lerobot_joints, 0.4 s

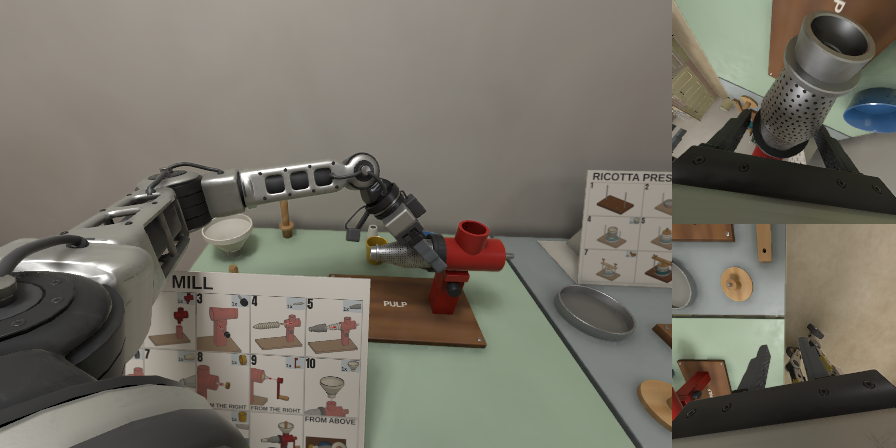R joints 118 49 -112 96 -72 88 -98, 459 -250 243, 0 0 -100, -62 -78 0, 41. L joints 69 58 -70 94 -74 54 -21, 527 184 166, 30 -65 -70, 77 60 -23, 87. Torso joints 468. Base. Head 41 34. Camera 106 58 500, 63 54 -56, 66 -75 0
{"right_j1.pos": 118.3, "right_j2.pos": 49.1, "right_j3.pos": -111.9, "right_j4.pos": 96.4, "right_j5.pos": -72.0, "right_j6.pos": 88.2, "right_j7.pos": -97.8, "right_grip.pos": 37, "left_j1.pos": 68.8, "left_j2.pos": 57.6, "left_j3.pos": -70.2, "left_j4.pos": 93.8, "left_j5.pos": -74.0, "left_j6.pos": 54.5, "left_j7.pos": -20.8, "left_grip.pos": 79, "t1.pos": 467.7, "forward.pos": 0.0, "left.pos": 0.0, "turn_left.pos": 0.0, "pan.pos": 41.0, "tilt.pos": 33.9}

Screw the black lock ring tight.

{"right_j1.pos": 118.3, "right_j2.pos": 49.1, "right_j3.pos": -111.8, "right_j4.pos": 96.4, "right_j5.pos": -72.0, "right_j6.pos": 88.3, "right_j7.pos": -97.8, "right_grip.pos": 37, "left_j1.pos": 63.3, "left_j2.pos": 45.7, "left_j3.pos": -63.5, "left_j4.pos": 63.4, "left_j5.pos": -42.8, "left_j6.pos": 78.7, "left_j7.pos": -22.9, "left_grip.pos": 79, "t1.pos": 467.2, "forward.pos": 0.0, "left.pos": 0.0, "turn_left.pos": 0.0, "pan.pos": 41.0, "tilt.pos": 33.9}
